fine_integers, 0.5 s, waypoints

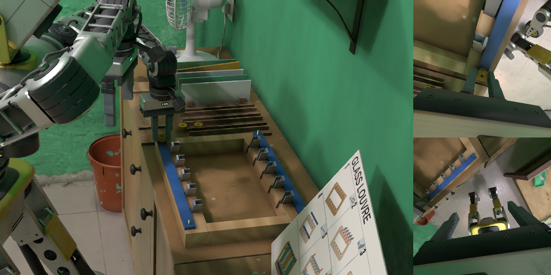R 278 -24 326, 0 0 -100, 0 -100 0, 110. L 285 318 70, 0 0 -100, -86 -51 0, 25. Base. Camera 638 -1161 941, -13 86 -50, 98 18 5
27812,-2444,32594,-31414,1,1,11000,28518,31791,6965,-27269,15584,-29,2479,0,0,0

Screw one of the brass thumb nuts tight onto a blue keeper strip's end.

27794,-2430,32597,-31416,0,-1,11000,28527,31875,6854,-13584,28324,-34,3,-19,0,1
